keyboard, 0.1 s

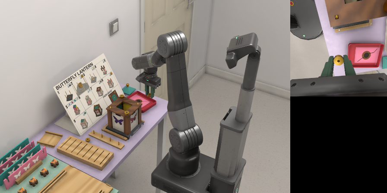R 33 1220 1689, 0 100 1, -79 -1 61, 24. Base. Camera 1378, 0 59 81, 100 -1 0

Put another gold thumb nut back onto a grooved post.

> a11 r14 s13 q12 x23
